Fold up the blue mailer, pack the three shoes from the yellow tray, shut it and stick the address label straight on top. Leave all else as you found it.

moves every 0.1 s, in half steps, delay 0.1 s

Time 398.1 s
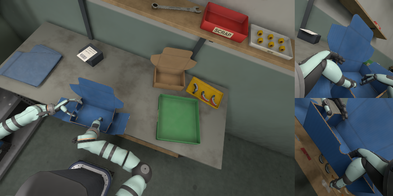C564 R459723298507600502512498599078t514496603i517587605m503587605e520679239 L430708321592524469466510406064t513499605i518422605m504422605e327701265

Rt499500500
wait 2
Lt499500500
Lm497501501
Lt498500499
Rt501500500
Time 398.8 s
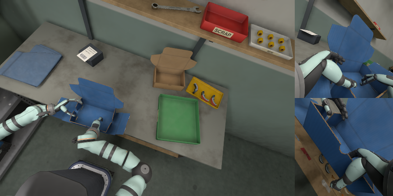C564 R459723298507600502512498599078t513496603i517587605m503587605e520679239 L430708321592523469466511406064t513499604i518422605m503422606e327701265

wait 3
Rm501488503 Lt499501500m498501499
hold
Lt498502500
Lm498501500
hold
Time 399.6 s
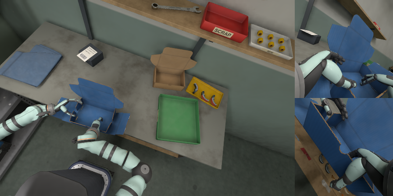C564 R459723298507600502512497599078t514496603i517587605m504587605e520679239 L430708321592524469466511406064t513499604i518422605m503423605e327701265

hold
hold
Lt499500500
hold
Rm502488502
hold
hold
Rm501488502 Lt498500501m498500501
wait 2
Lt499500500i500501500m499501500
Lt500493500i500505500m500503499
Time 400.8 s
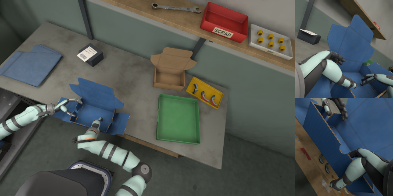C564 R459723298507600502512497599078t514496603i517587605m504587605e520679239 L430708321592524470466511406064t512500605i518423605m504422606e327701265

Lt501485500i500510500m500505499
Rt500499501 Lt501480499i500513500m499507499
Rt499497501 Lt500487499i500507500m499505500
Rt499497501 Lt499509499i500495500m499500500
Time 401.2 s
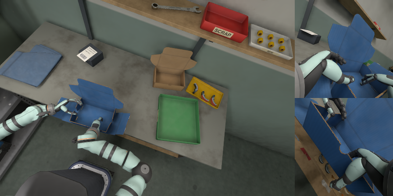C564 R459723298507600502512497599080t513494604i517587605m504586605e520679239 L430708321592523469466510406038t513482605i517434605m505427605e327701265

Rt499498500m501489501 Lt499516500i500489500m499496501
Li500489500m498494501
Lt500509500i500494500m498495501
Ri501500500m501489502 Lt500506499m498497500
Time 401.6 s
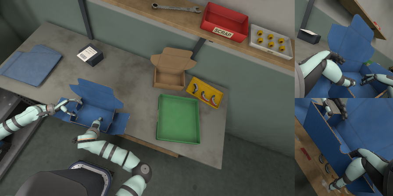C564 R459723298507600501512498599081t513492604i517587605m504587604e520679239 L430708321592523469466510406064t513498605i518423606m505421606e327701265

Lm497499500
Lt500501500
Rt500501500m501489503 Lt500499500
Rt501501500 Lm497502499
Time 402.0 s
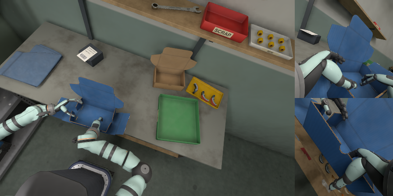C564 R459723298507600501512498599081t512493604i518586605m504587605e520679239 L430708321592523469466511406067t513500604i518422606m504420606e327701265

Rt501502500 L502502500496500502500
Rm501488503 L502500500490500505500
Rt500503501 L500498500486500505500m497502500
L498502498486500503500
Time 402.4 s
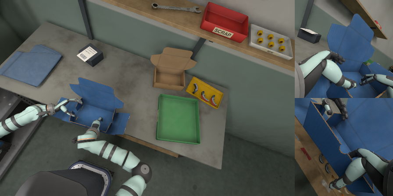C564 R459723298507600502512498599079t513495604i518586605m504587605e520679239 L430708321592524468466505406065t513499604i518422606m504421605e325698267

Rt500502500 L500504494490500503500m497502500
L500504494496500502500
L500506498502502500500
Rt500501500m501488502 L500508500506502498500m497501501
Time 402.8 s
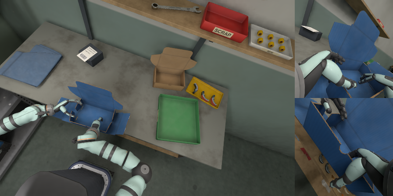C564 R459723298507600502512497599077t513497604i518586605m503587605e520679239 L429708320592524468466504406064t513499604i518422606m504423605e324697267

L500508500506500498500
hold
Rm501488502 L502504500
Lt499500500
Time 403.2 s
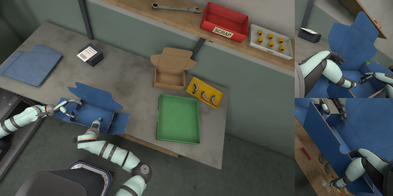C564 R459723298507600502512497599076t513497604i518586605m503587605e520679239 L429708320592524469466508406064t513499604i518422606m504423606e325699265

hold
Ri500501500 Lm497500500
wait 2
Lt498500500
R502506494t499504502i500497500m500491501
R502468494t499503501i500492500m500490500
R502428494492498503500t499501500i500488500m500488500
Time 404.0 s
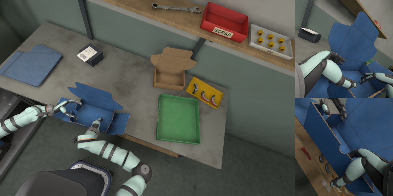C564 R459721297506600499512500599069t513500605i518582606m504581606e521678240 L429708320592524469466508406064t513499605i518422606m504423606e325699265

R504414498494492502500t500499499i500497500m500502499 Lm497499499
R506430502496482502500t500515500i500493501m500498500
R511454507498472504500t500501500i500497500m500497500
R515472511498466506500t500503500m500495500 Lm496499500
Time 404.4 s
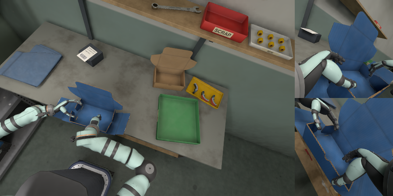C564 R461706298504600498496502600057t513506605i518573606m504576605e525669241 L429708320592524469466508406064t513499605i518422606m504422605e325699265

R517478513498464506500t500502500m500499500 Lt498499500
R515480513498464506500t501518499i500492500m500495500
R515480515498464506500t500499500i500499500m500498500
R515480515498464506500t500503500i500496500m500496500
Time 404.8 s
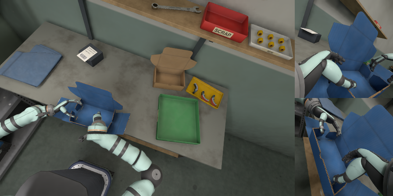C564 R464702301501600498472503596044t513514605i518569606m504572605e530667236 L429708320592524469466508406064t512499605i518422606m503422605e325699265

R515480515498464506500t500492500i500504500m500501500
R515480517498464506500t500495499
R515482517498464506500
R517482515501464508500 Lt499500500
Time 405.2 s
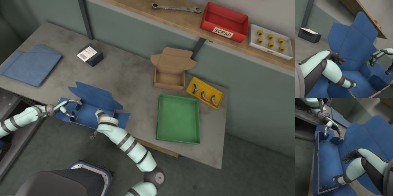C564 R467697305496600496444501583054t513506604i518573606m504573605e532665235 L429708320592524469466508406064t512499605i518422606m503422605e325699265

R530482506501470510500 Lm497500501
R550484492501480510500
R572486475501490514500
R592488461501498518500
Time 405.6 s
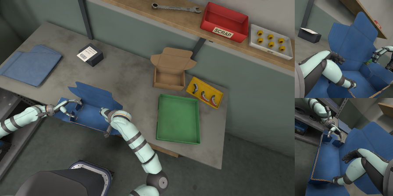C564 R480694302487599496434494575055t513506604i518573606m504573605e537666228 L429708320592524469466508406064t513499605i518422606m503422606e325699265

R599488455501502518500
R595492455499502518500
R585502460500502524500
R574512465502502528500 Lm497501500
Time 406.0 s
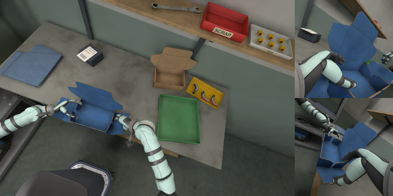C564 R499694293470595498437482576055t513506604i518573606m504573605e545667210 L430708320592524469466508406064t513499605i518422606m503422606e325699265

R562520468504500532500 Lm497501499
R552528470505500536500
R540538475503502536500
R523550480503502536500
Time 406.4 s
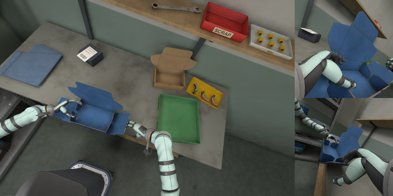C564 R508699287449586501444466575055t513506604i518573606m504573605e545675199 L430708320592524469466508406064t513499605i518422606m503423605e325699265

R489566489502500534500
R466572496502500530500 Lt499499499
R472546500501502518500
hold
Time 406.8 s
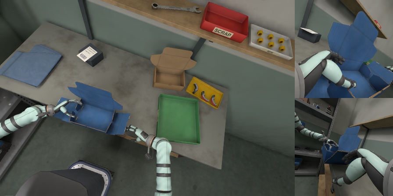C564 R504712286431573503454453575055t513506604i518573606m504573605e539688197 L430708320592524469466508406062t513498604i518422606m503423605e325699265

hold
Lt499501500
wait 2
R500496498
Lt499501501m497499501
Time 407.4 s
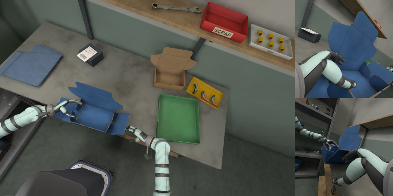C564 R504712286432573503453453575055t513506604i518573606m504573605e539688197 L430708320592524469466508406063t513499604i518422606m503423605e325699265

hold
hold
Lm497500500
Lt498499500
R480484507506498500500
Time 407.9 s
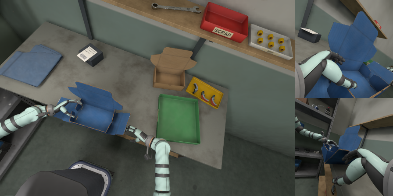C564 R504712286432573503453453575055t513506604i518573606m504573605e539688197 L430708320592524469466508406065t513500605i518422606m503422606e325699265

R447460518514494497500
R434450527520490497500
R440462528526488498500 Lt499499499m497500499
R452476527530486498500
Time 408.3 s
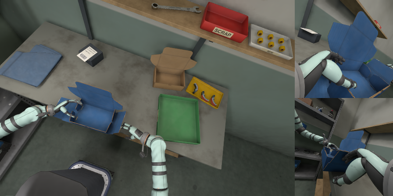C564 R494704290433574508448446566055t513506604i518573606m504573605e536690202 L430708320592524469466508406065t513500605i518422606m503422606e325699265

R460484527534484496500 Lt499499499
R462492527534484498500 Lm497500500
R460500527534484502500i500502499 Lm497501500
R456506527532484504500 Lt499500500
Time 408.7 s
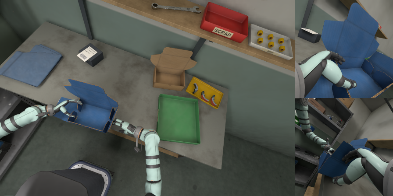C564 R484702297432570520441431541054t513506604i518573605m504572605e529695210 L429708320592524469466508406064t512498604i518422606m503421605e325699265

R456510525530484506500
R458518523522488502500 Lt500500501
R461526519512490495500 Lm499503501
R469526514503494484500i499498501m500504500 Lt501500500m499504501
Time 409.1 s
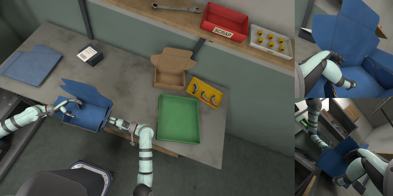C564 R477705302428565524439424524055t513506604i518575605m504570605e521699218 L429709320592524469467508406065t512499604i518422606m502420604e325699265

R479516510494498472500m499504500 Lm499504501
R486508505490500467500i500499501 Lm500504501
R488506503487500463500m499504500
R490506501487500463500 Lm501501500
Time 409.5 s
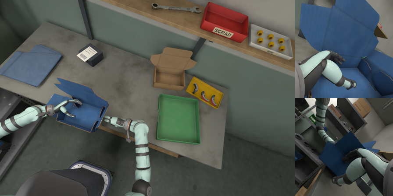C564 R473710305445581519423442526055t513506604i518573606m503574605e523695221 L429709320592524469466507406062t513499604i518422606m502425606e325699265

R490506501487500463500 Lm501498500
R490506501487500463500i500501499
R490506501487500463500m501500500
R494504500490502471500
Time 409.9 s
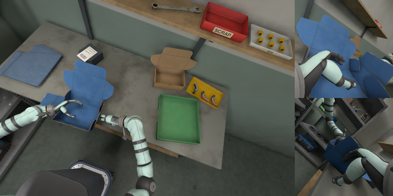C564 R471712305470595510410468530056t513506604i518573605m503575605e526687227 L429709320592524468466507406063t513499604i518422606m503423606e325699265

R498500498m501499500
Rm500499500
Rm500498500
R500498498
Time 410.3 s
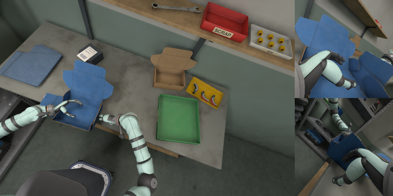C564 R471713305476597508409474532055t513506604i518573605m504573605e527685228 L429709320592524468466507406063t513499604i518422606m503423606e325699265

hold
hold
R498498496
hold
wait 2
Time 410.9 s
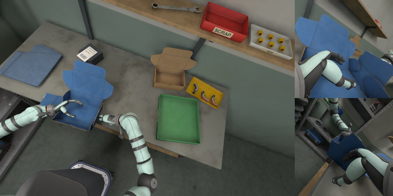C564 R471713305476597508409474532055t513506604i518573605m504573605e527685228 L429709320592524468466507406063t513499604i518422606m503423606e325699265

R502496498 L502498498
R506496496 L506498498 B500502500
R510498495 L510496495 B500504500
R510498495 L512496495 B499506501
R514498495 L514498495 B499508501
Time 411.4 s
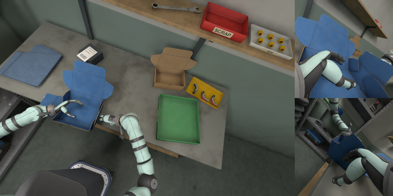C564 R471713305475597508409474532055t513506604i518573605m504573605e526685228 L430709320592524468466507406063t513499604i518422606m503423606e324699266

R518496493 L518498493 B499510501
R522496492m499500500 L522496492 B499511501
R526498492 L526496492 B498512501
R530498492 L530498492 B498514501
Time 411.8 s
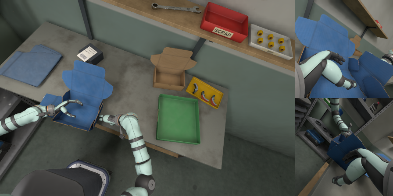C564 R472713305475597508409474531055t513506604i518573605m503573605e523684227 L430709320592524469466507406063t513499604i518422606m503423606e322698270

R529496490m500501500 L531496490 B499515501
R529496490 L531496490500502500500 B499515501
R531498492 L531498492e520490523 B498516501
R531498490m501501500 L531498492e518484529 B498516501
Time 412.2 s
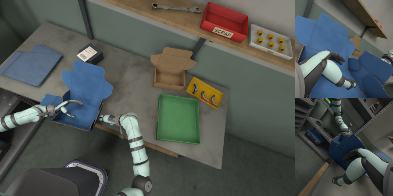C564 R472713305475597508409474531055t513506604i518573605m503573605e519683226 L430709320592524468466507406063t513499604i518422606m503423606e318696276

R531496488 L529496490e518484527 B498516502
R529496490500502500500 L531496490e525502514 B499515502
R530498492 L531496492e530520498 B499514501
R528498492 L528496494e531526490 B499513501
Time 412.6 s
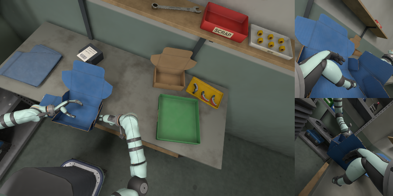C564 R471713305475597508409474531055t513506604i518573605m504573605e515683225 L430709320592524468466507406063t513499604i518422606m503423606e316697280

R526498492 L526496492e527524490 B498512501
R522498492 L521496490e526520492 B499511501
R518496493 L518498493e522516494 B499509501
R514496495 L514498495e518508497 B499507500
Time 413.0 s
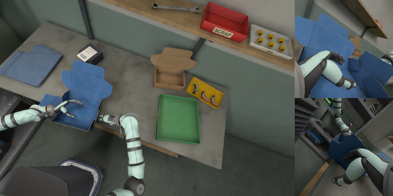C564 R471713305475597508409474531055t513506604i518573605m504574605e512682225 L429709320592524469466507406063t513499604i518422606m503423606e316701278

R510498495 L512498497e514506499 B499505500
R506496496m500499500 L508496495e510504501 B500504500
Le504502502
L500496498e502498502
